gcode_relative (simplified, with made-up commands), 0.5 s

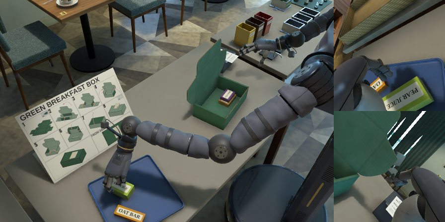R 405 -232 149, 43 20 -88, 79 38 48, 96, tips 16 -12 123, 24 105 124, 7 106 125, -10 40 66, -21 39 60. L 532 627 81, 1 0 -100, 13 -99 0, 67, tips 14 -6 124, 24 -88 126, 7 -88 125, -10 -40 66, -22 -40 59. Base. Camera 37 1020 1071, 39 -57 -72, -82 -57 0

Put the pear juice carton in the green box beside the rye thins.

T2 G91 G1 X-2.2 Y-4.4 Z-53.8 A-0.3 B0.4 C0.5 S57.4
T2 M100 (thumb) 0.9 -5.2 0.0
T2 M100 (index) 0.0 4.2 0.0
T2 M100 (middle) 0.0 6.4 0.0
